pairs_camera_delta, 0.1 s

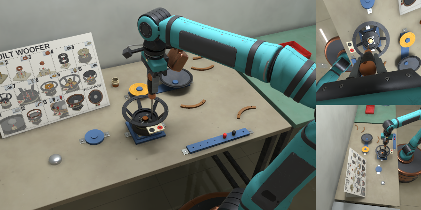R -17 -65 1101, -5 76 65, -37 -62 70, 33. Camera 901, 3 -75 -66

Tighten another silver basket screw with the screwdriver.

position x=-1 y=-1 z=+1 rotation rx=+1.3 ry=-23.7 rz=-20.7 grip=-10
